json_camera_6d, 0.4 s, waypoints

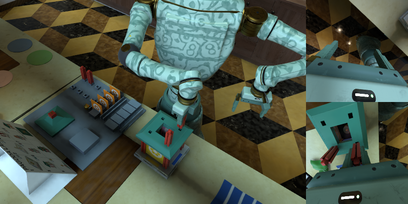R 116 71 964, -4 66 75, 60 -58 55, 22. L 414 41 1054, -5 66 75, -97 -20 11, 110. Base. Camera 1009, 5 -67 -74
{"right": {"position": [0.116, 0.071, 0.964], "rotation": [-0.798, -0.472, 0.375, 0.601, -0.580, 0.550], "gripper": 0.022}, "left": {"position": [0.414, 0.041, 1.054], "rotation": [-0.229, 0.722, -0.653, -0.972, -0.204, 0.114], "gripper": 0.110}, "base": [0.000, 0.000, 0.000]}

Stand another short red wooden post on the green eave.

{"right": {"position": [0.116, 0.075, 0.969], "rotation": [-0.792, -0.474, 0.384, 0.608, -0.569, 0.553], "gripper": 0.000}, "left": {"position": [0.414, 0.041, 1.054], "rotation": [-0.227, 0.717, -0.659, -0.973, -0.198, 0.120], "gripper": 0.110}, "base": [0.000, 0.000, -0.001]}
